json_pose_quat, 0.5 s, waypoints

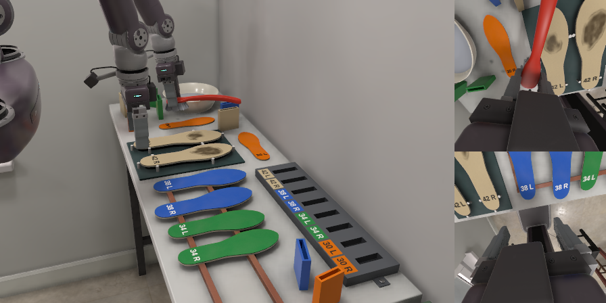R 347 3 166, 0 0 -100, 0 -100 0, 94. L 503 314 119, 13 -4 -99, -42 -91 -2, 36. Base. Camera 229 -943 598, 30 84 -46, 94 -33 0
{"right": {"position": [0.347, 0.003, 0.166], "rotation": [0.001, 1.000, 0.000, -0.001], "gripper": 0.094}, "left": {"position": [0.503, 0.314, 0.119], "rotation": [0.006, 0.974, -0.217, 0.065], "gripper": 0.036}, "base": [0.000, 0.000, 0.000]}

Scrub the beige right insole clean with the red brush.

{"left": {"position": [0.513, 0.245, 0.116], "rotation": [0.010, 0.920, -0.391, 0.033], "gripper": 0.028}}
